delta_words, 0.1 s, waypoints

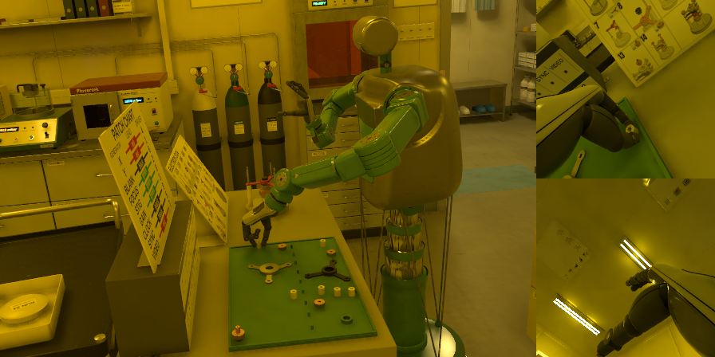R 36 354 2020, -93 -36 -6, 36 -93 2, 96, tips 15 -12 123, 21 106 124, 4 106 125. L -84 676 1460, -1 99 12, 100 0 7, 5, tips 15 -30 125, 16 -57 126, 7 -44 74. Base. Camera 702, -2 31 95, 100 8 0

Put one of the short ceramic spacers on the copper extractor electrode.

R right 1 tipaway 0t500500500i500500500m500500500 L right 0 tipaway 0 close 5t501487496i502511495m500500498 B500500500
